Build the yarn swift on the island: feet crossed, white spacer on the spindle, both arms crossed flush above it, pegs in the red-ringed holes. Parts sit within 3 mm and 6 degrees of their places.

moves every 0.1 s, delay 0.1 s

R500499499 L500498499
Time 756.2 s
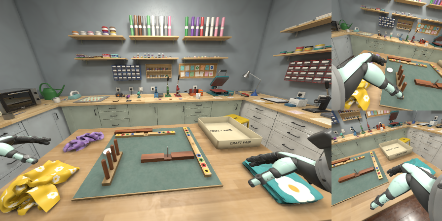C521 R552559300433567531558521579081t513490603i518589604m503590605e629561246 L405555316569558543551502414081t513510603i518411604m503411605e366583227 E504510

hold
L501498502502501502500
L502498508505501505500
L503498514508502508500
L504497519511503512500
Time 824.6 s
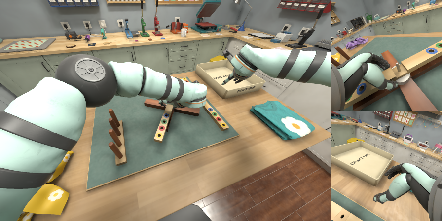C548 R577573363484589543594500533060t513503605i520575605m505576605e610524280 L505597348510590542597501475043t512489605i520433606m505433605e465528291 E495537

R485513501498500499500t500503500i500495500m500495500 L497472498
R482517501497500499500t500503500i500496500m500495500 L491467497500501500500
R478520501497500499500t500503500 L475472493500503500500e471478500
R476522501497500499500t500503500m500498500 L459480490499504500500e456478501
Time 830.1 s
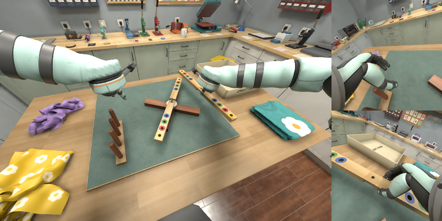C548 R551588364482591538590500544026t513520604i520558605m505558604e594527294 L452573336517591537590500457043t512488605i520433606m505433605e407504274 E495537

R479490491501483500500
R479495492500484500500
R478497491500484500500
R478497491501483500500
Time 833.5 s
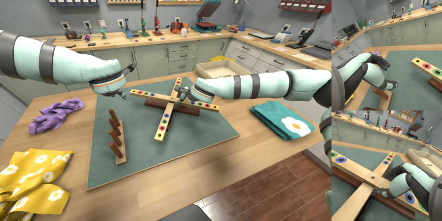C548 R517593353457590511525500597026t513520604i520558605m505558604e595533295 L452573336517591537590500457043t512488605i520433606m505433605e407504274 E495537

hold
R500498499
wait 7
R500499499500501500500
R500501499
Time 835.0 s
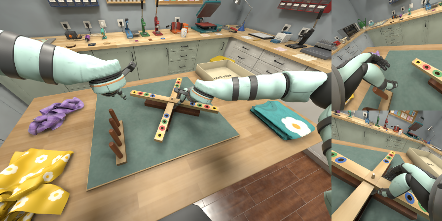C548 R517596353458590511526500597026t513520604i520558605m505558604e595534296 L452573336517591537590500457043t512488605i520433606m505433605e407504274 E495537

R500501499
hold
hold
Rt503527490i498486495m500488496
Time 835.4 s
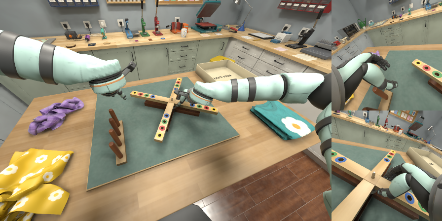C548 R517597353458590511526500597026t513520604i520558605m505558604e594535296 L452573336517591537590500457043t512488605i520433606m505433605e407504274 E495537

Rt501510498i499495499m500496499
Rt500499500i500501500m500501500
Rt500499500m500501500
Rt500499500i500502500m500502500
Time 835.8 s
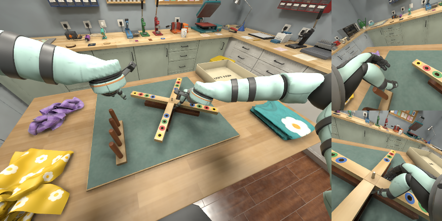C548 R517597353458590511526500597028t513518605i519559605m505559605e594535296 L452573336517591537590500457043t512488605i520433606m505433605e407504274 E495537

Rt500499500i500502500m500502500
Rt500494500i500506500m500506500
Rt500492499i501507500m500507500
Rt500495500i501504500m500505500
hold
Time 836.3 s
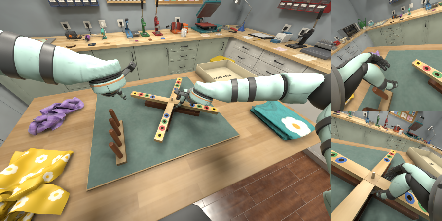C548 R517597353458590511526500597040t513513604i520565605m505565605e595535296 L452573336517591537590500457043t512488605i520433606m505433605e407504274 E495537

Rm501500500
Rt500501500
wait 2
R500490499
R500480499
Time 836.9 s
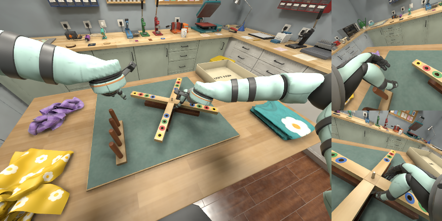C548 R517596353458590511526500597043t513511604i520567605m506567605e595535296 L452573336517591537590500457043t512488605i520433606m505433605e407504274 E495537

R500472498
R500467498
R499471499
R499480499
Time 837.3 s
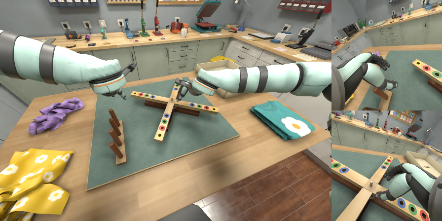C548 R517585353457590512526500597043t513511604i520567605m506567605e595529294 L452573336517591537590500457043t512488605i520433606m505433605e407504274 E495537

R500489499
hold
hold
hold
B499500505
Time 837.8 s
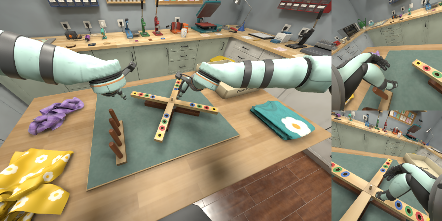C548 R517581353458590511526500597043t513511604i520567605m506567605e596526293 L452573336517591537590500457043t512488605i520433606m505433605e407504274 E495537

B494499518
B488497536
B483495550
B481494557
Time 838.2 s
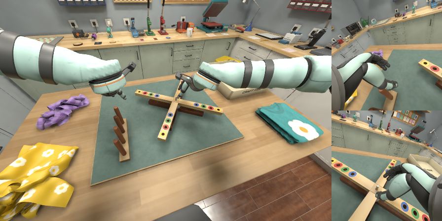C548 R517581352457590511526500597043t513511604i520567605m506567605e596526292 L452573335517591537590500457043t512488605i520433606m505433605e407503273 E495537

B481495558
B483496551
B488497536
B494498518
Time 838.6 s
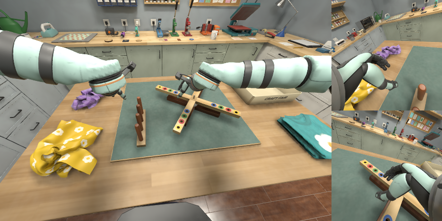C547 R517581353458590512526500597043t513511604i520567605m506567605e596527294 L452572336518591537590500457043t512488605i520433606m505433605e407504275 E495537

hold
hold
hold
hold
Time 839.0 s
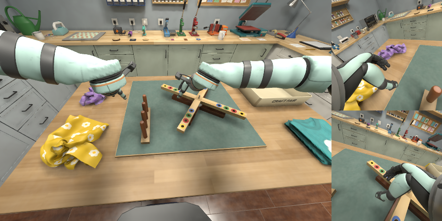C548 R517581353458590511526500597043t513511604i520567605m506567605e595527293 L452573336517591537590500457043t512488605i520433606m505433605e407504274 E495537

hold
hold
hold
hold
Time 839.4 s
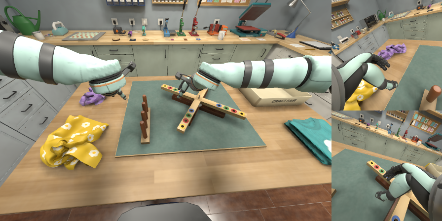C548 R517581353458590512526500597043t513511604i520567605m506567605e596526293 L452572336517591537590500457043t512488605i520433606m505433605e407504274 E495537

R494497498500503500500t500504500i500496500m500497500 L494499502
R486495496500507499500t500505500i500495500m500496500 L487498504
R477493494499510499500t500505500i500495500m500496500 L481498506501500500500
R470492493499513499500t500501500i499500500m500500501 L477499507
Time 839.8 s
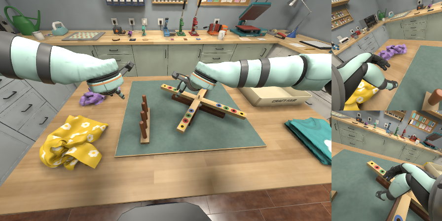C548 R514580352459590513531500595038t513514604i520564605m506565605e592525295 L449572337517591537590500457043t512488605i520433606m505433605e405504273 E495537

R465491492499516498500t500507499i499497500m500497500 L473499509501500499500
R464490492499517498500t500501500i500499500m500498500 L470499511
R464490492499517499500t500506499i500497499m500497499 L468499512501500500500
R464491493499517499500t501514497i500492498m499493498 L469499512502500500500
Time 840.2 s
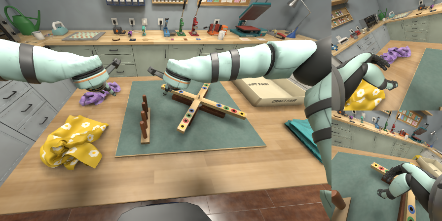C548 R500577350465591521552501586030t513519604i520561605m506562605e573520300 L438573341518591538590500457043t512488605i520433606m505433605e398507269 E495537

R465491493499516498500t500499500i500501500m500499500 L471498512
R466490492500516498500t500495501i500503501 L473498511
R468491493500515499500 L477498509501500500500
R473493494499513499500 L481498507
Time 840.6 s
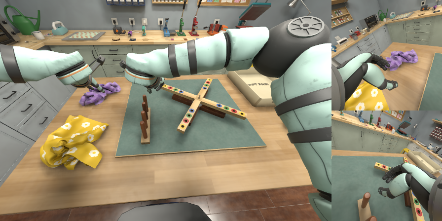C548 R484573347473592527572500569025t513522604i520559605m505559605e549516300 L425573347519590539590500457043t512488605i520433606m505433605e392510266 E495537

R483498495500509499500 L487498504501500500500
R491503496500504500500 L493498502
R497505498500502500500 L497498502
R500504499 L498498501
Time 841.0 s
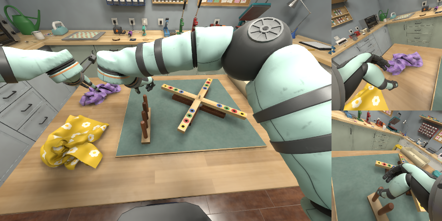C548 R476573345479593530581500558029t513519604i520561605m506560605e536517297 L418573350519590540590500457043t512488605i520433606m505433605e390512264 E495537

R501502499 L498498500
L499498500
hold
L501498499
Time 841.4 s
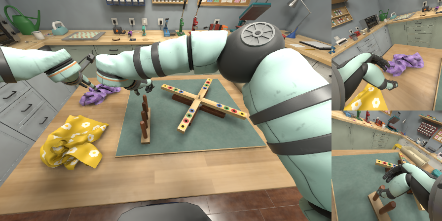C548 R475575345479593530582500558029t513519604i520561605m506560605e535518297 L417573351519590540590500457043t512488605i520433606m505433605e389512264 E495537

hold
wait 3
R503499499 L502498498
hold
L502498499
